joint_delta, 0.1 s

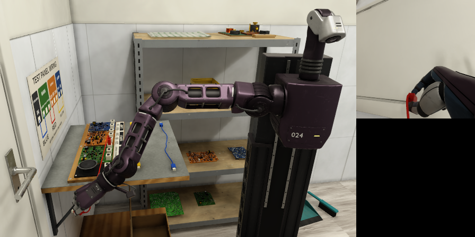R joints -18 96 -31 75 22 -31 71, 311 -713 844, -23 -55 -80, 88 -48 8, 6, tips 9 26 105, 13 52 105, 5 37 56, -8 35 49, -18 35 44. Torso joints 647. Base. Camera 964 -362 1434, -93 -7 -37, -8 100 2

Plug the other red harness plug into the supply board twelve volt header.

R493509501505503500507494t504507498i501495498m500500500r500500500l501499501 T473 B500500500
